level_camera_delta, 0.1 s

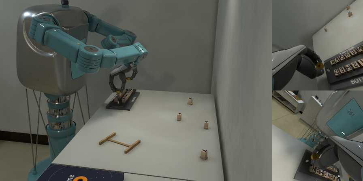R -91 461 1370, 0 100 0, -90 0 43, 19, tips 14 28 124, 24 63 126, 6 62 125. L -44 461 1590, 0 100 0, -100 0 -5, 19, tips 14 -29 124, 23 -64 125, 6 -63 125. Base. Camera 564, 0 32 95, 100 0 0

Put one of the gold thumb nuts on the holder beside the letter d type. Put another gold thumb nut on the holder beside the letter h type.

R500500500500495500485t502515496i498491497m500493497 L500509500500500500486t502485496i499508498m501506498 B500500500
